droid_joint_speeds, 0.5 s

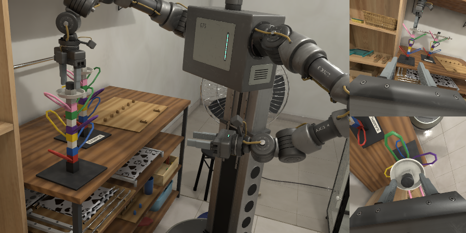R joints 113 13 -121 74 -72 28 130, 619 -176 359, 0 0 -100, -33 94 0, 59. L joints 40 77 -103 128 32 13 -137, 379 236 267, 57 -82 -8, -82 -57 0, 54. Torso joints 827. Base. Camera 1026 981 703, -57 -75 -35, -81 58 8

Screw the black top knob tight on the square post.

[0.35, 0.02, -0.07, 0.14, -0.05, 0.27, 0.04, 0.46, 0.00, 0.00, 0.00, 0.00, 0.00, 0.00, 0.00, 0.51, 0.001, 0.000, 0.000, 0.000]
